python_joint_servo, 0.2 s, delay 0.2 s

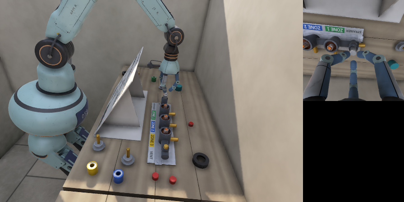R joints -7 19 107 -2 44 -56, 447 60 117, 1 0 -100, 42 91 0, 21, tips 0 -18 147, 16 9 147, -16 9 147. Torso joints 234. Base. Camera 370 -713 521, 1 85 -53, 100 4 8
arm.servo_j([-0.131, 0.335, 1.860, -0.032, 0.775, -0.983])
arm.gripper.move(0.021)
arm.move_thumb(0.000, -0.018, 0.147)
arm.move_index(0.016, 0.009, 0.147)
arm.move_middle(-0.016, 0.009, 0.147)
torso.move(0.234)
base.move(0.000, 0.000, 0.000)

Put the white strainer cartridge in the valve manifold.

arm.servo_j([-0.131, 0.345, 1.864, -0.032, 0.761, -0.982])
arm.gripper.move(0.007)
arm.move_thumb(0.000, -0.010, 0.147)
arm.move_index(0.010, 0.005, 0.147)
arm.move_middle(-0.009, 0.005, 0.147)
